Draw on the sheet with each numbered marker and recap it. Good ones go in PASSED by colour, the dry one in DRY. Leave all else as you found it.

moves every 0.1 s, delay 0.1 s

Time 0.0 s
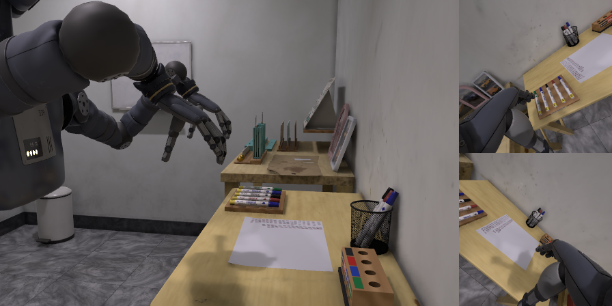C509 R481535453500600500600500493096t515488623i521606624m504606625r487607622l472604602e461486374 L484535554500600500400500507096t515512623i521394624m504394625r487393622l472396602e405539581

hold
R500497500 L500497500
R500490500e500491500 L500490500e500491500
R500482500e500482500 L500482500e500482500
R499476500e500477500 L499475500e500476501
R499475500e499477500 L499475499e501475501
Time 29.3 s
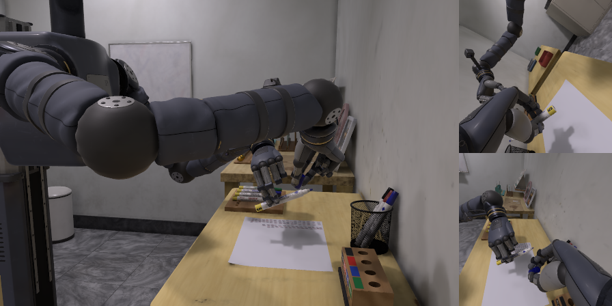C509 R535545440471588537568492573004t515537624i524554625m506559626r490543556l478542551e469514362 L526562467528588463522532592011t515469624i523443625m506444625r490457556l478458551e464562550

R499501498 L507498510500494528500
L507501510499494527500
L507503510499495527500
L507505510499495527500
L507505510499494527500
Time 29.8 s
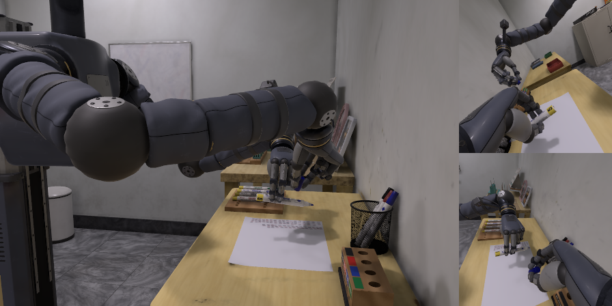C509 R535545439472588538571492570004t515537624i524554625m506559626r490543556l478542551e467514359 L528562473485591462494537593011t515469624i523443625m506444625r490457556l478458551e472556547

L507506510500494527500
L507506510500495527500
L506506510499495526500
L505505509499495524500
L504504507500496518500
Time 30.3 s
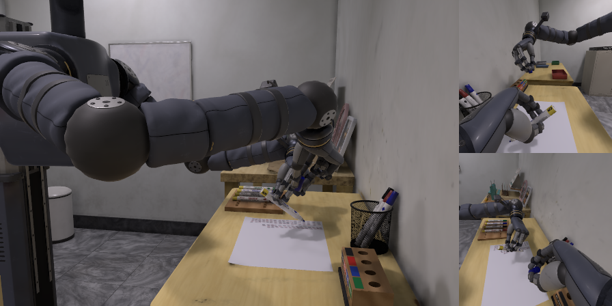C509 R535545439472588538570492571004t515537624i524554625m506559626r490543556l478542551e467514359 L530565478447573457468529590011t515469624i523443625m506444625r490457556l478458551e477553544

L502503505500498512500
L501502503500499506500
hold
hold
hold
L500503500500500499500
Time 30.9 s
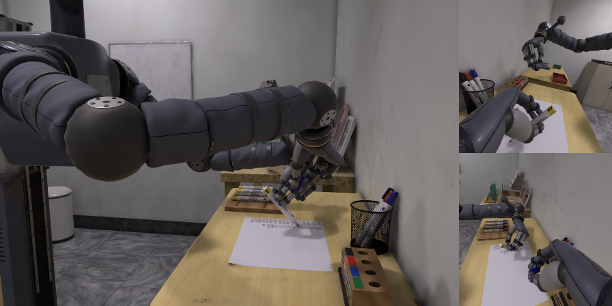C509 R535545439472588538570492571004t515537624i524554625m506559626r490543556l478542551e467514359 L530566479437564455461524589011t515469624i523443625m506444625r490457556l478458551e478551543

L499507500
L497509500500501499500
L495509501500501498500
L490506502
L486503503
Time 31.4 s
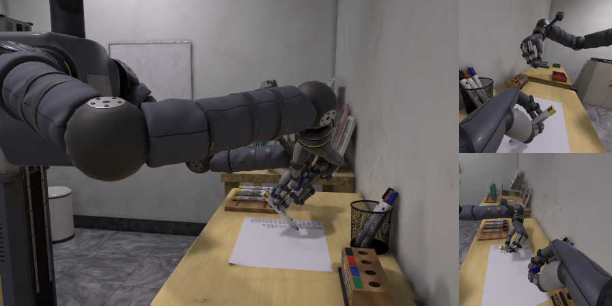C509 R535545439472588538570492571004t515537624i524554625m506559626r490543556l478542551e467514360 L529569480438565456463525589011t515469624i523443625m506444625r490457556l478458551e477552543

L483500503
L482500503
L481500503
Rt499512496i500501500 L482500503
L484497503
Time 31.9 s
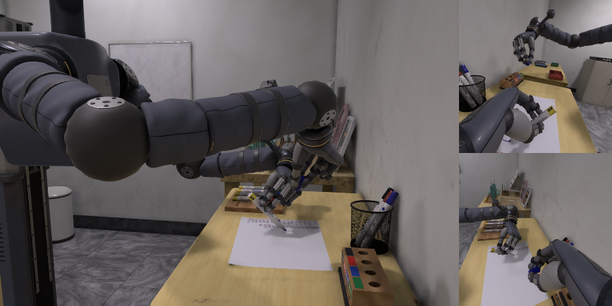C509 R535545439472588538570492571004t515537624i524554625m506559626r490543556l478542551e467514360 L521570481439566456463525589011t515469624i523443625m506444625r490457556l478458551e470558548

L486494502
L491489500500501497500
L496486498500502492500
L499489494500503484500
L500494490500505477500
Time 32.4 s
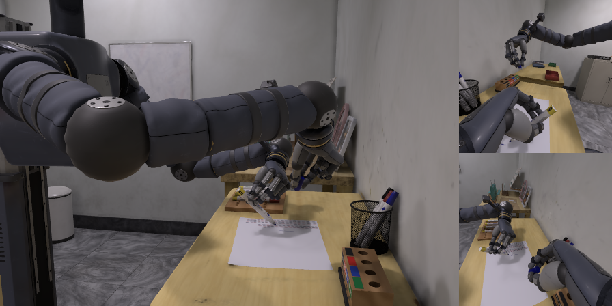C509 R535545439472588538570492571004t515537624i524555625m506559626r490543556l478542551e467514360 L515566481442569457465527590011t515469624i523443625m506444625r490457556l478458551e465560551

L501498488501506473500
L501499487501506471500
L500500487500505470500
L500501488500505470500
L500501488501506470500
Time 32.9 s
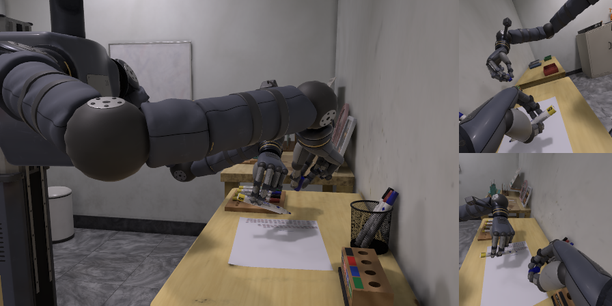C509 R535545439472588538570492571004t515537624i524555625m506559626r490543556l478542551e467514360 L517565475478590462490537592011t515469624i523443625m506444625r490457556l478458551e464561551

L500502488501506470500
R500501502502499499500 L500503488501506470500
R500501504504497498500 L500505488500506470500
R500502507506494497500 L500507488500506470500t501482494m500508496
R501503510508491495500 L501509489501506470500e482509500
